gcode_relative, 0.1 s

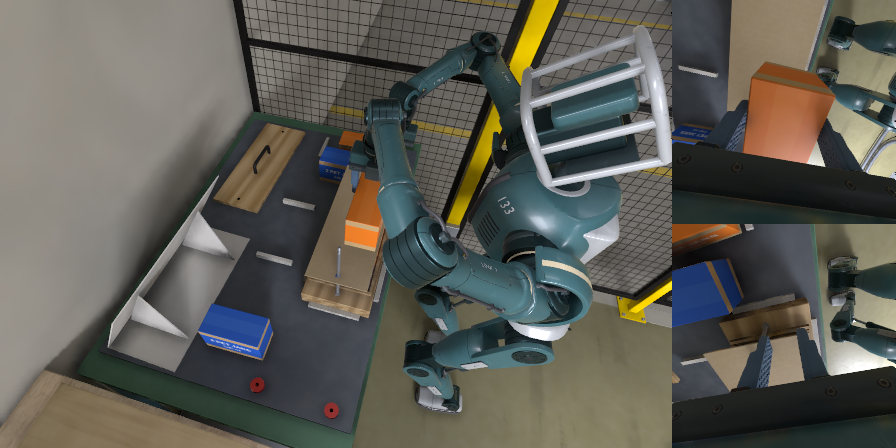R 391 -223 191, 1 8 -100, -100 1 -1, 30. L 399 43 329, 0 0 -100, -100 0 0, 74. Base. Camera 323 648 985, 16 -59 -79, -96 -28 1

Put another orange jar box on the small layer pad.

T2 G91 G1 X0.0 Y1.0 Z-14.3 A0.0 B0.0 C0.0 S71.9
